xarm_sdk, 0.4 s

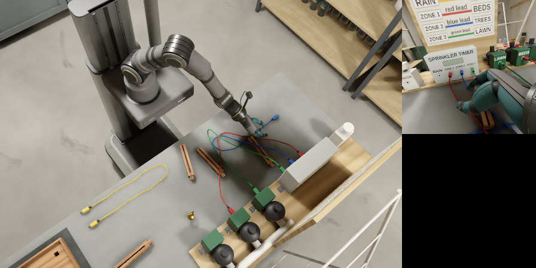R 508 281 98, 41 70 -59, 86 -50 0, 19, tips 12 18 104, 12 61 105, 5 36 62. Base. Camera 804 -352 1350, -32 30 -90, 63 78 4
arm.set_servo_cartesian([508.2, 280.5, 97.6, -180.0, -53.8, 59.7])
arm.set_gripper_position(197)
arm.move_thumb(12.3, 17.5, 104.2)
arm.move_index(12.5, 61.4, 105.1)
arm.move_middle(5.3, 36.2, 61.8)
base.move(0.0, 0.0, 0.0)

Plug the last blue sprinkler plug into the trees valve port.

arm.set_servo_cartesian([475.3, 334.9, 78.9, -179.9, -56.4, 78.8])
arm.set_gripper_position(198)
arm.move_thumb(12.5, 17.4, 104.1)
arm.move_index(12.9, 60.5, 105.1)
arm.move_middle(5.3, 36.4, 61.3)
